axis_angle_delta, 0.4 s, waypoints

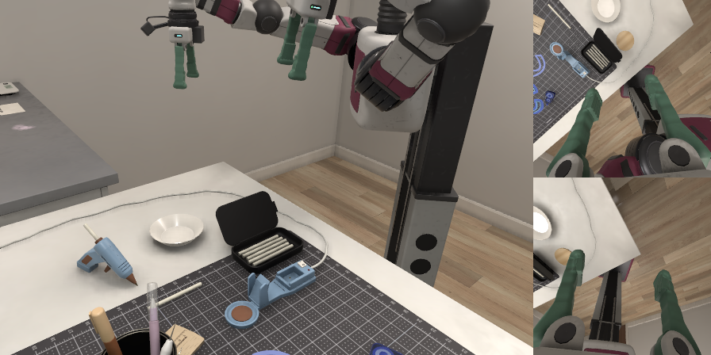R 526 51 263, 0 0 -100, 0 -100 0, 100. L 262 293 358, 19 -7 -98, 32 -94 13, 64. Camera 235 1036 507, 8 -89 -45, -99 -10 3

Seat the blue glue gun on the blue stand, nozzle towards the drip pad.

right position: 0.0 0.0 0.0; rotation: -0.43 0.90 -0.06 0.1
left position: 8.2 4.3 -0.2; rotation: -0.37 -0.28 0.88 30.4; gripper: 6.4
